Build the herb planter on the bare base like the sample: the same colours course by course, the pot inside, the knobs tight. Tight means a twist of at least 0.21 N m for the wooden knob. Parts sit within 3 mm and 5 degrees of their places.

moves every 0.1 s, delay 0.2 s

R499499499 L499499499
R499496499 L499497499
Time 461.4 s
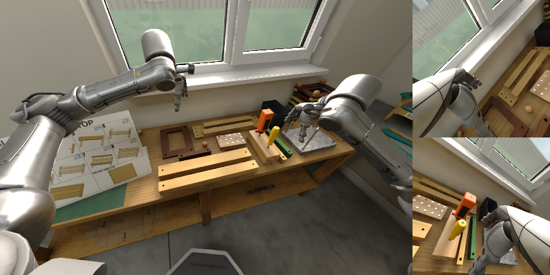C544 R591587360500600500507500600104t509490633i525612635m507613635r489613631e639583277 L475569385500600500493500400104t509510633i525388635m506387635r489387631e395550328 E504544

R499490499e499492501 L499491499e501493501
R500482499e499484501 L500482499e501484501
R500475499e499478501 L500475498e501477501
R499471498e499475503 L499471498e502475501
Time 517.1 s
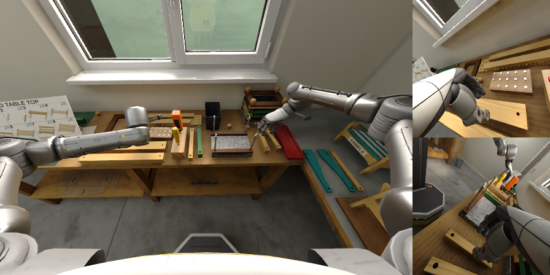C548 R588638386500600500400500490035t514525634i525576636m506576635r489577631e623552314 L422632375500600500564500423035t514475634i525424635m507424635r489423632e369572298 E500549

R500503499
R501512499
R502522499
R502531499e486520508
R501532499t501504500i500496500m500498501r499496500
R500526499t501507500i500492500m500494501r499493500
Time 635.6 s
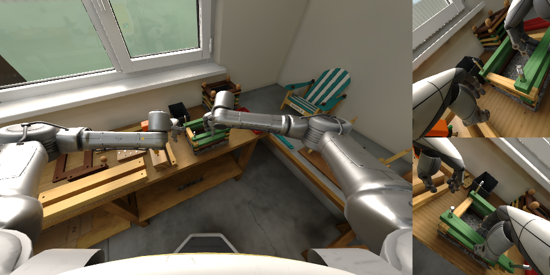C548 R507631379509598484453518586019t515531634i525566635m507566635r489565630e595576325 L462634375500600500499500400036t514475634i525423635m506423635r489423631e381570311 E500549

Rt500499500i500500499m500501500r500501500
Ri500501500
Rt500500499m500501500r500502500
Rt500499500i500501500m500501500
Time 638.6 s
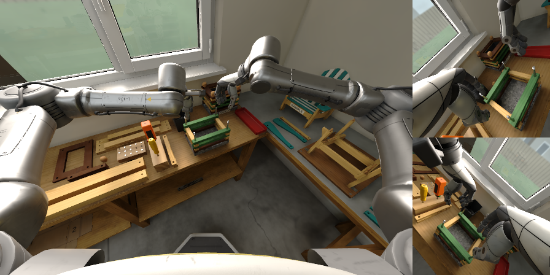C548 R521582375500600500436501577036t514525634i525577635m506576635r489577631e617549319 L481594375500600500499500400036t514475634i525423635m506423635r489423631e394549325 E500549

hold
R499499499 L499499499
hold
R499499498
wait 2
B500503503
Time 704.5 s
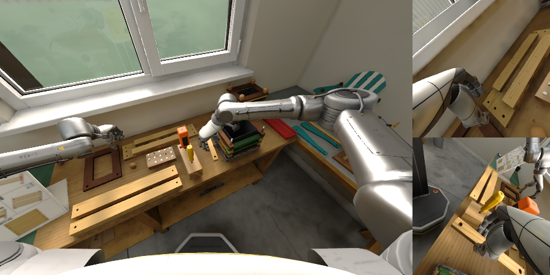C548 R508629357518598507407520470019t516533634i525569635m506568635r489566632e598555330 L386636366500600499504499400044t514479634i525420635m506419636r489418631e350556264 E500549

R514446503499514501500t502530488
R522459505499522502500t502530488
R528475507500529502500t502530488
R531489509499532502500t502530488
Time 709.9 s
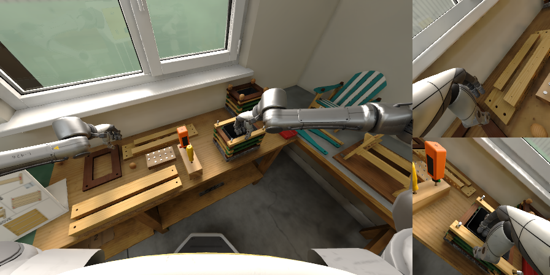C548 R546616365508599486448517584037t514525633i524577635m507579635r488574631e632542306 L384631362500600499507499400044t514479634i525420635m506419636r489418631e348548259 E500549

R545478523502483504500i500502500 L477460472500492500500
R547484525503482504500 L474461473500491500500
R547490525503482504500 L471464474499490500500
R548495525503482504500 L465470476499488500500
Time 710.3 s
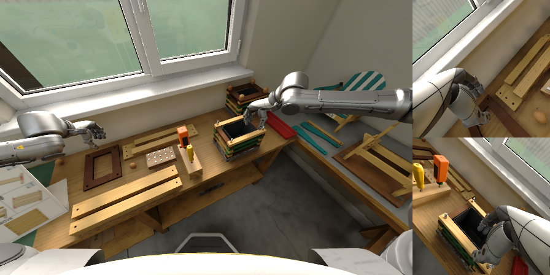C548 R562606375506599490431511571048t513519634i525582636m507583635r488583631e637534299 L374615352500600500518500402044t514479634i525420635m506419636r489418631e348528248 E500549

R548498525504481503500 L459476479500487500500
R545500523504482502500 L455479490500486500500
R540500521503483502500 L454478502500485500500
R531500516502487502500 L457474512499485500500
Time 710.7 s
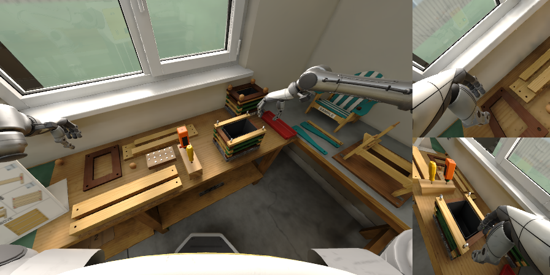C548 R579605384502600495416505554048t513519634i525583635m507583635r488583631e638536298 L361605344500600500533500405044t514479634i525420635m506419636r489418631e352514242 E500549

R521500511502491501500e492507512 L462470518500487500500
R511499505502495500500e495502506 L467468520500489501500
L471469518500490501500
L478476514500492501500
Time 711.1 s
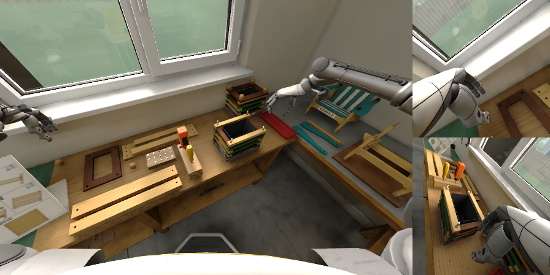C548 R592605392499600499407500537048t513519634i525583635m507583635r488583631e636541301 L343595347501600500551499414044t514479634i525420635m506419636r489418631e352512241 E500549

L486483510500495501500
L493491505
L499496501
hold
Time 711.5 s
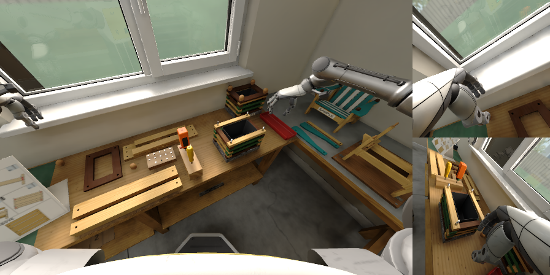C548 R593606392500600500407500536048t513519634i525583635m507583635r488583631e636542302 L333585354501600499561499421044t514479634i525420635m506419636r489418631e351518245 E500549

hold
hold
B499503505
B498507515
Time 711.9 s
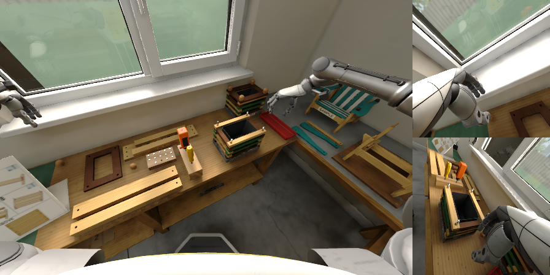C548 R593606392500600500407500536048t513519634i525583635m507583635r488583631e635542302 L333585354500600499561499420044t514479634i525420635m506419636r489418631e351518245 E500549

B496513526
B494519537
B492525547
B491529556
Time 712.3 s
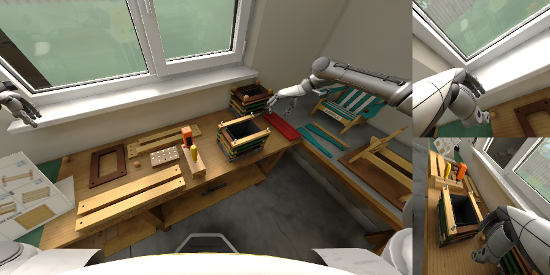C548 R592606392499600500407500536048t513519634i525583635m507583635r488583631e632542303 L333585354500600499561500420044t514479634i525420635m506419636r489418631e348518242 E500549

B490533565
B488536572
B487539577
B486541581
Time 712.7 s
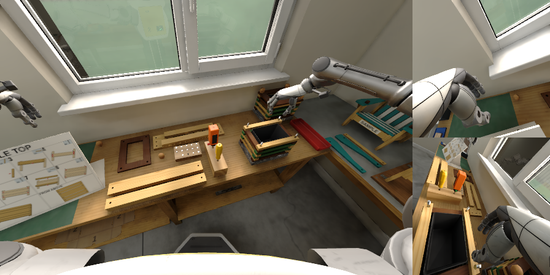C548 R593606392500600500407500536048t513519634i525583635m507583635r488583631e635542301 L333585354500600499561499420044t514479634i525420635m506419636r489418631e350518245 E500549

B485542584
B485542585
B485542584
B486542583
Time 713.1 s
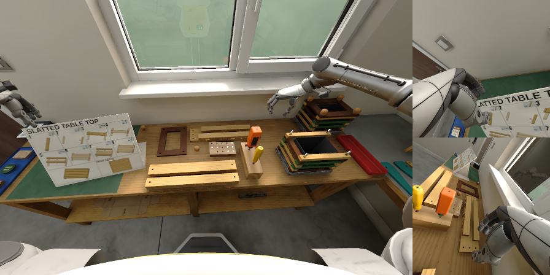C548 R593606392500600500407500536048t513519634i525583635m507583635r488583631e636542301 L333585354500600499561499420044t514479634i525420635m506419636r489418631e351517244 E500549

B486540580
B487537574
B488534568
B490530560
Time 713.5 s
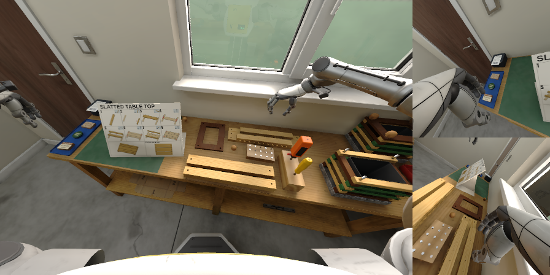C548 R593606392500600500407500536048t513519634i525583635m507583635r488583631e636542302 L333585354500600499561499420044t514479634i525420635m506419636r489418631e351517245 E500549

B492526551
B494521541
B496516531
B497510520
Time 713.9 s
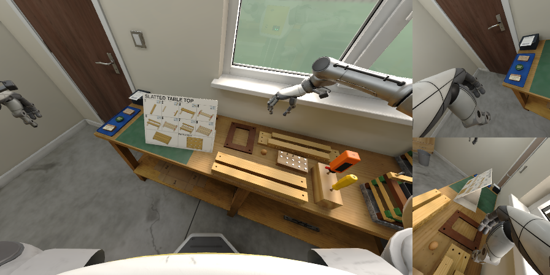C548 R593606392500600500407500536048t513519634i525583635m507583635r488583631e634542304 L334585354500600500561499420044t514479634i525420635m506419636r489418631e350518243 E500549

hold
hold
hold
hold
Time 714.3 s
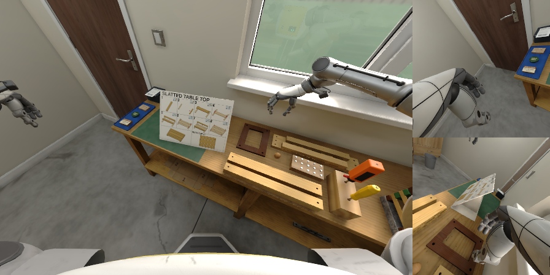C548 R593606392500600500407500536048t513519634i525583635m507583635r488583631e637542302 L334585355501600500561499420044t514479634i525420635m506419636r489418631e352518245 E500549

hold
hold
hold
hold
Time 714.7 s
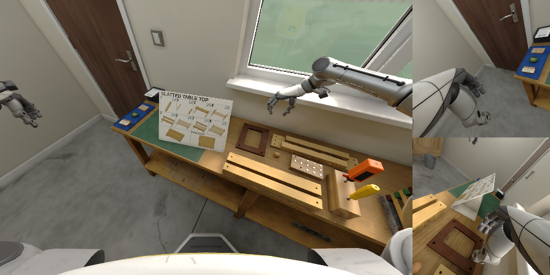C548 R593606392500600500407500536048t513519634i525583635m507583635r488583631e635542302 L333585354500600499561499420044t514479634i525420635m506419636r489418631e350518245 E500549

hold
R501502499 L501501499
R500508499e498510503 L501508499e499513502
R500517499e498519502 L500517498e499522502
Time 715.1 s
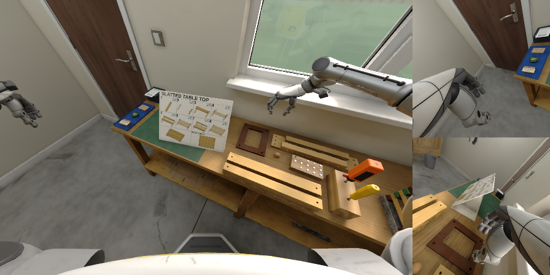C548 R593606392500600500407500536048t513519634i525583635m507583635r488583631e635542302 L333585354500600499561499420044t514479634i525420635m506419636r489418631e351518245 E500549

R500524499e498526502 L501524499e499528502
R501526499e498527502 L500525499e499527503
R501526499e498526502 L501525499e499527503
R501521499e498524502 L501521498e499526502
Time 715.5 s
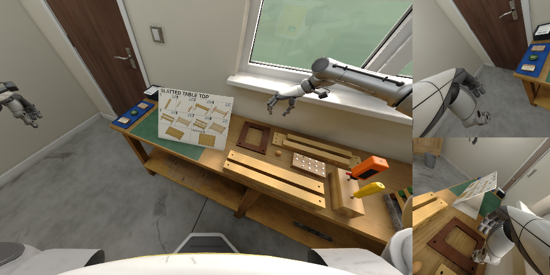C548 R593607392500600500407500536048t513519634i525583635m507583635r488583631e635542302 L333586354500600499561499420044t514479634i525420635m506419636r489418631e351518245 E500549

R500513499e498519502 L501513498e499523501
Le500512502
hold
hold
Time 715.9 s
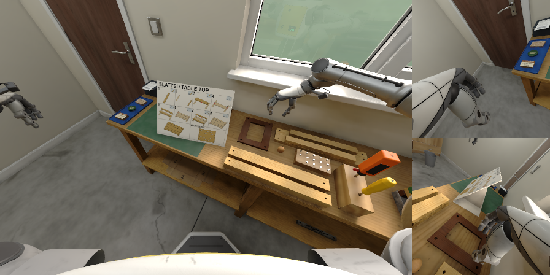C548 R593606392500600500407500536048t513519634i525583635m507583635r488583631e635542302 L333585354500600499561499420044t514479634i525420635m506419636r489418631e351518245 E500549

hold
hold
R501509499
R501519499499500500500
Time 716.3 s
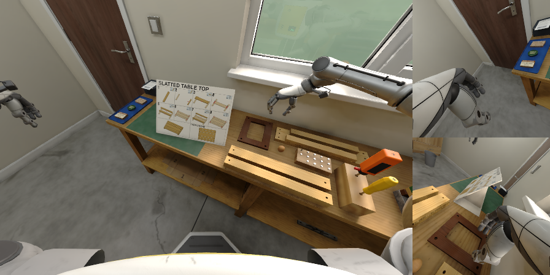C548 R593606392500600500407500536048t513519634i525583635m507583635r488583631e635542302 L333585354500600499561499420044t514479634i525420635m506419636r489418631e351518245 E500549

R502531500498500501500
R502538502497500501500
R502541502e489522511
R501537502498500500500e488518511
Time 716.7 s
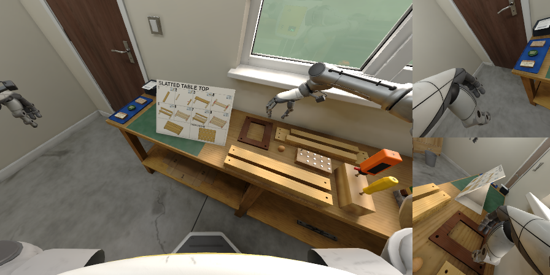C548 R593613392500600498407500536048t513519634i525583635m507583635r488583631e634546303 L333585354500600499561500420044t514479634i525420635m506419636r489418631e351518245 E500549

R501527500
R501518499499500500500
R501509499
L501499499
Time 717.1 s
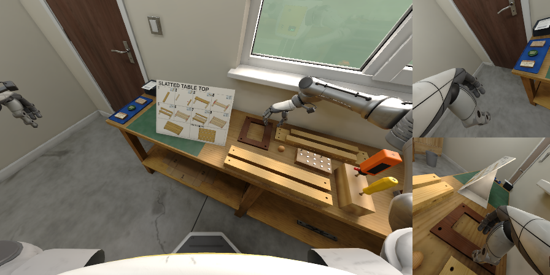C548 R593628393499600495407501536048t513519634i525583635m507583635r488583631e631553307 L333585354500600499561499420044t514479634i525420635m506419636r489418631e351518245 E500549

hold
hold
hold
hold
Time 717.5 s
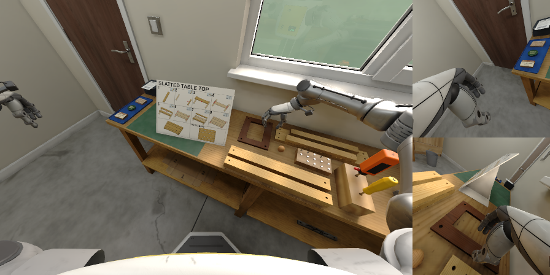C548 R593631393499600494407501536048t513519634i525583635m507583635r488583631e630555307 L333585354500600499561499420044t514479634i525420635m506419636r489418631e351518245 E500549

hold
R500499500
hold
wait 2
R500510498
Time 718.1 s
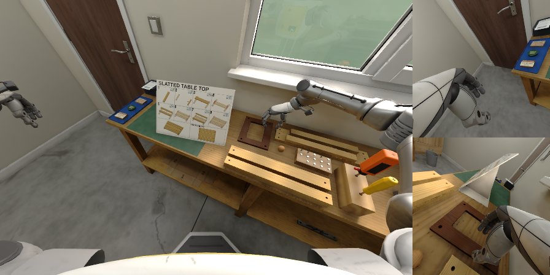C548 R593631393499600494407501536048t513519634i525583635m507583635r488583631e630555308 L333585354500600499561499420044t514479634i525420635m506419636r489418631e351518245 E500549

R500522497
R500531497
R501532498
R500526498
R501517498
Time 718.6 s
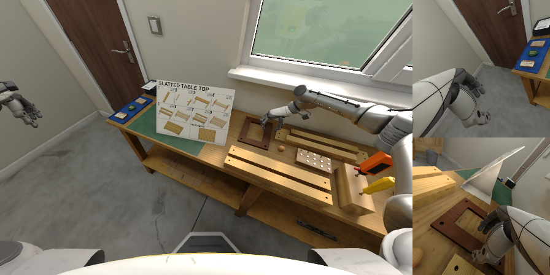C548 R593640393499600494407501536048t513519634i525583635m507583635r488583631e628562308 L333585354500600499561499420044t514479634i525420635m506419636r489418631e351518245 E500549

R500507499
hold
hold
Rt501503500i500498500m500499501r500498500 L501499500
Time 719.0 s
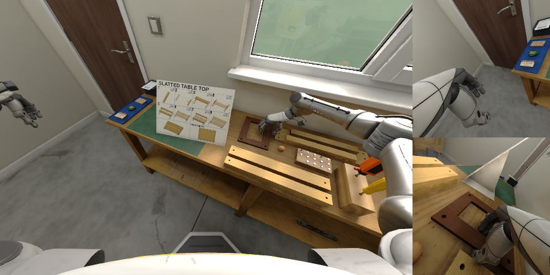C548 R593645393499600495407501536047t513519634i525583635m507582635r488583631e627564309 L333585354500600500561500420044t514479634i525420635m506419636r489418631e351518246 E500549

Rt501507500i500495500m500496501r500495500
R502503498t502510500i500492500m500493501r500492500
R502504498t502511500i500490500m500490501r500490500
Rt500501499i500499500m499495500r500496500
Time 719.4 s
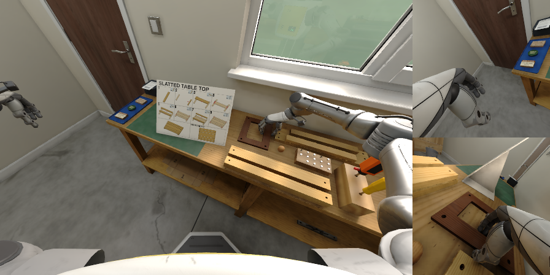C548 R593645393499600495407500536044t514521635i525580635m507582635r488581631e627564309 L333586355500600499561499420044t514479634i525420635m506419636r489418631e351518246 E500549

Rt501513496i499494498m499501499
Rt503527492i499488496m499499498r500497499
Rt504535488i498483495m500495498r500495499
Rt503532489i498482495m500494499
